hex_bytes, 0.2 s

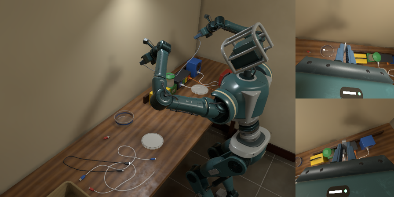R 346 675 1696, -54 67 51, 70 1 72, 15. L -28 678 1314, -53 67 51, 69 -1 72, 9. Base. Camera 1087, 0 58 81, 100 0 0

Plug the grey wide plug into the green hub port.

7637E78848157D77EEFF584C8D97847EB800813FFF800800800
